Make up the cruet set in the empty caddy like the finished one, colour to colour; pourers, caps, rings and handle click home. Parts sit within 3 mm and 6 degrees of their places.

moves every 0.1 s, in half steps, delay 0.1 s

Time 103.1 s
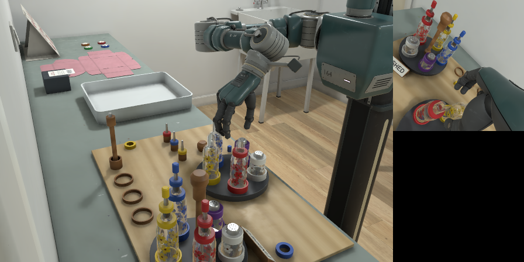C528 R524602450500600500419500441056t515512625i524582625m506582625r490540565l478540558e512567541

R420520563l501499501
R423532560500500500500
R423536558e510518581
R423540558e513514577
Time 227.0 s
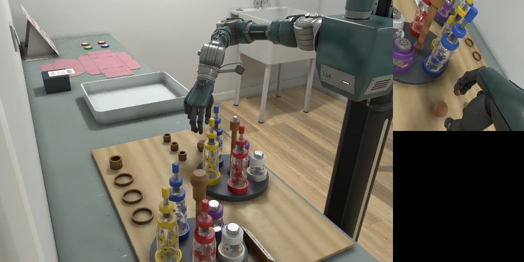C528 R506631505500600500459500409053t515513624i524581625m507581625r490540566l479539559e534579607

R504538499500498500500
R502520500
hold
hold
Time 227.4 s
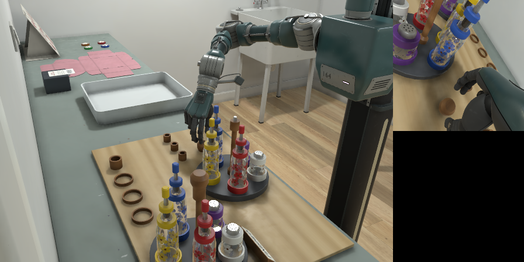C528 R506638505500600500459500409053t515513624i524581625m507581625r490540566l479539559e534582607

R502520500t500504500i500498500m500498500
R502540500t500506500i500495500m500495500
R502542500t500506500
R502528498t500505500i500495500m500495500
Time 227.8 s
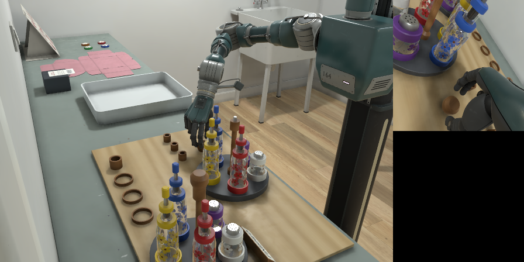C528 R505644505500600500459500409046t515517624i524578625m507578625r490540566l479539559e534583607

R504514497t500504500i500495500m500495500
Rt500503500i500495500m500495500
R502500500t500503500i500495500m500495500
Rt500503500i500495500m500495500
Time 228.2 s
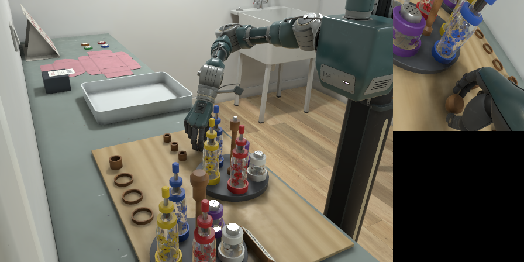C528 R506647504500600500459500409037t515521624i524573625m507572625r490540566l479539559e534585606

Rt500504500i500495500m500495500
Rt500501500i500495500m500498500
Rt500499500i500495500m500501500
Rt500508499i499497499m500496499
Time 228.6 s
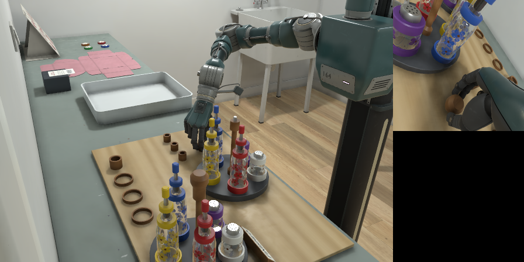C528 R505647504500600500459500409031t515522625i524567626m507568626r490540566l479539559e534585606

R502496500t501516496i499495498m499493497r500500497l500500497
R502478500t501512498i499498499m500495499l501500497
R502456498t501512497i499495498m500495498r500500497
R502436498t501513497i499493498m500493498r500500497l501501497
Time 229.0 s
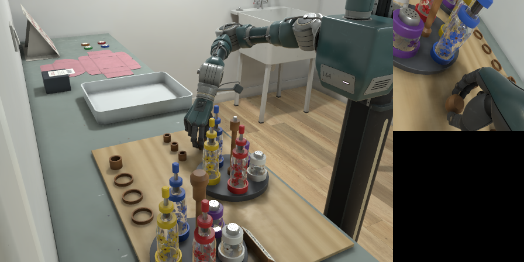C528 R505645505500600500459500409029t515524624i524567625m506568625r490540564l479539557e534584606

R504420499t501514497r500500497
R502404500
R502396498r500500497l500500498
R503394493l500500498e491466497
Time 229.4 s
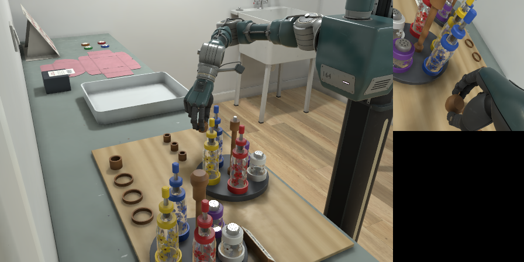C528 R505626505500600500459500409029t515524624i524567625m506568625r490540560l479540554e534580607

R506394489
R512396478t501515496m500492497r500501498l500501498
R522404462
R530418442t501516496i499492498
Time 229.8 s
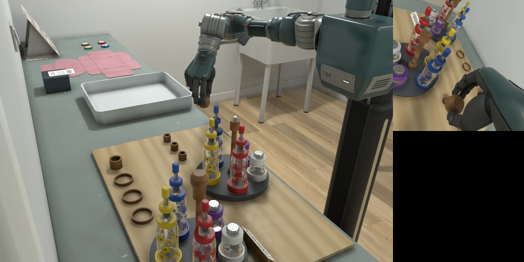C528 R507604501500600500459500409029t515524624i524567625m506568625r490540558l479540552e530573605

R538434426r499501499l500501499
R544452417e451482419
R549466410t501517496m499491497r499502499e456476408
R551478408
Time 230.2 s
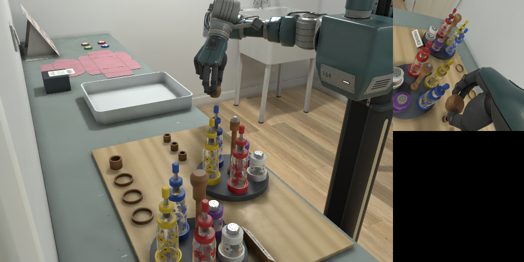C528 R515591486500600500460500409029t515524624i524567625m507568625r490541556l478542551e520570589

R551490408
R545506421t502517496
R536518437
R522526462
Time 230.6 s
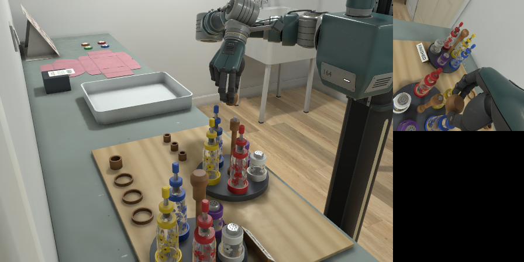C528 R525590468500600501460501409028t515524624i524567625m506568625r490542556l478542551e513567568

R513530481t501518495i498491498r500501500
R507518495t501519495
R504506497m500490497
Rt502520495
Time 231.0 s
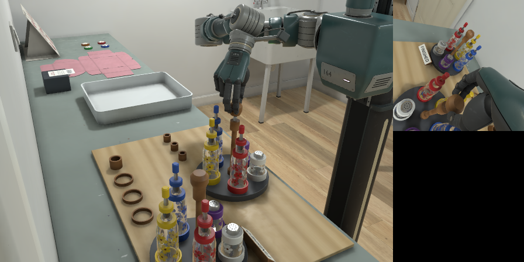C528 R527595464500600500459501409028t515524624i523567625m506568625r490543556l478542551e512569563

Ri499490497m500490496
hold
R502504500
R502508500
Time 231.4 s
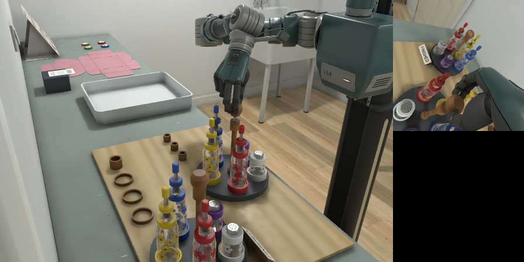C528 R527595464500600500459500409028t515524624i524567625m506567625r490543556l478542551e512570563

R504510497
R504510497
R504510499
R502510500
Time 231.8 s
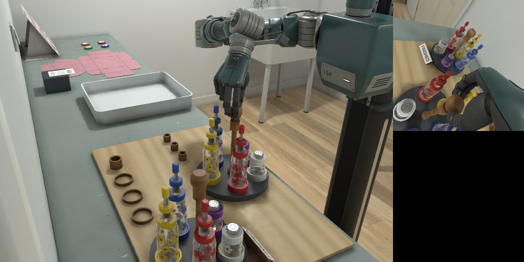C528 R527597464501600500459500409028t515524624i524566625m506567625r490543556l478542551e512571563

R502512500
R502512500
R504512499
R502498500
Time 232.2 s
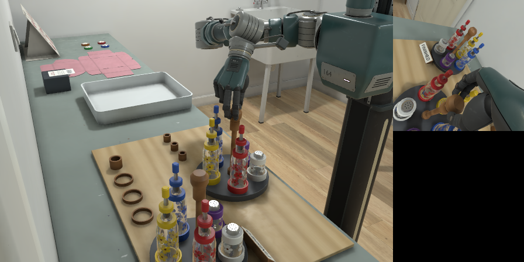C528 R527599464500600500459500409028t515524624i524566625m506567625r490543556l478542551e512572563

R502498500
hold
Rt501521494i499491498m500491497
hold
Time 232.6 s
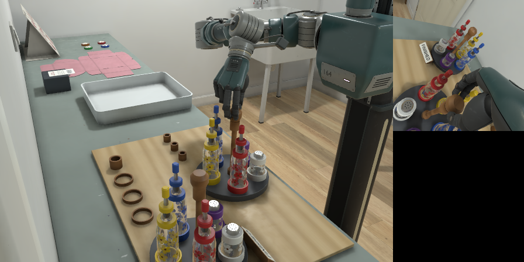C528 R527599464501600500459500409028t515524624i524566625m506567625r490543556l478542551e512572563

hold
R504506499t501526492i498488497m500488496
R504512499t504540483i497480493m499481492l500500501
R504514499t505546477i496477491m499477489
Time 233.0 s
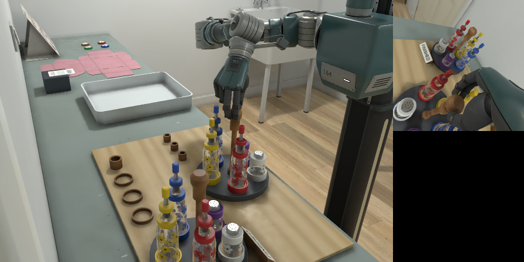C528 R527599464500600500459500409028t515524624i524566625m506567625r490543556l478542551e512572563

R502518500t506548476i496475490m499475489
R502524500t506547476
R502530500l501500499
R502534500502500500500
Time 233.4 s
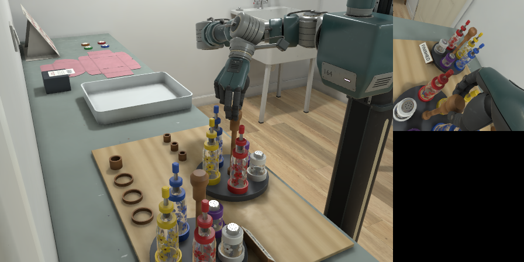C528 R527600464500600499459499409027t514525624i522566625m508567625r490543556l478542552e512573564

R502540500
hold
R500538502
hold
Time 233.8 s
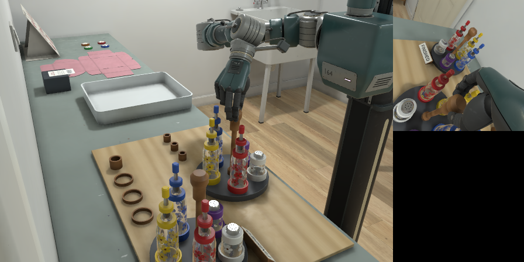C528 R527600464499600498459498409027t514525624i522565624m508567624r490543556l478542551e512574564

hold
R500524500t503527492i500487497m498487496
R500514500t499500500i500499500m500499500
R500508500t500499500i500501500m500501500
R500502500t500499500i499502500m501502500
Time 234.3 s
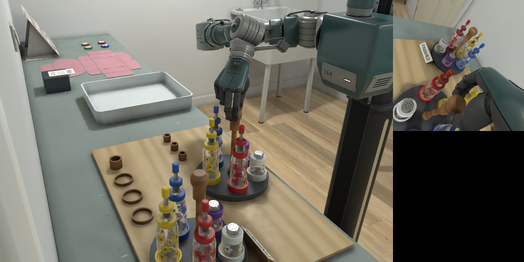C528 R527600464500600499459499409029t515522624i523566625m508567625r490543556l478542551e512573563

R502496502t500500499i499502500m500502500
Rt500499499i499502500m500502500
Rt500494499i500509500m499507500r500498503l500499503
Rt500494500i501510500r500499503
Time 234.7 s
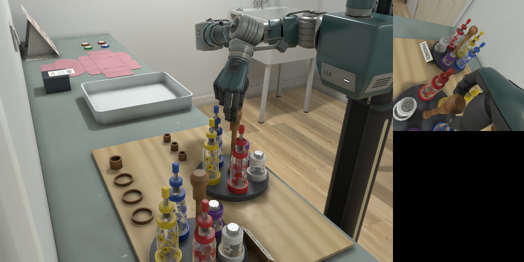C528 R527600464500600500459500409034t515520624i522570625m508570625r490543556l478542551e512573563

Rt500497501i502508500r500498506l501498506
R504490497t500497501i501505500m499504501l500499503
R504472497t500493500i501508500m499509500
R507452503t500488500i500513500m499514500r500500502l500500502
